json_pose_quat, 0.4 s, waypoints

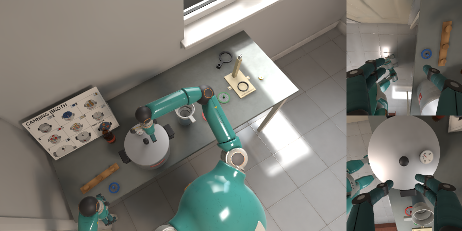R 478 -65 238, 0 1 -100, 93 -37 0, 46, tips 0 -32 145, 12 31 147, -12 31 147. L 380 327 221, 0 0 -100, 94 -33 0, 80, tips 0 49 145, 12 -48 147, -12 -48 147. Base. Camera 66 132 1424, 30 -27 -92, -75 -66 -5
{"right": {"position": [0.478, -0.065, 0.238], "rotation": [0.001, -0.829, -0.559, -0.003], "gripper": 0.046, "thumb": [0.000, -0.032, 0.145], "index": [0.012, 0.031, 0.147], "middle": [-0.012, 0.031, 0.147]}, "left": {"position": [0.380, 0.327, 0.221], "rotation": [0.001, 0.817, 0.577, 0.000], "gripper": 0.080, "thumb": [0.000, 0.049, 0.145], "index": [0.012, -0.048, 0.147], "middle": [-0.012, -0.048, 0.147]}, "base": [0.000, 0.000, 0.000]}

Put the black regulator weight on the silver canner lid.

{"right": {"position": [0.422, -0.221, 0.227], "rotation": [0.001, -0.829, -0.559, -0.002], "index": [0.012, 0.031, 0.146]}, "left": {"rotation": [0.000, 0.816, 0.578, 0.000], "gripper": 0.081, "thumb": [0.000, 0.050, 0.145], "index": [0.012, -0.049, 0.147], "middle": [-0.012, -0.049, 0.147]}}
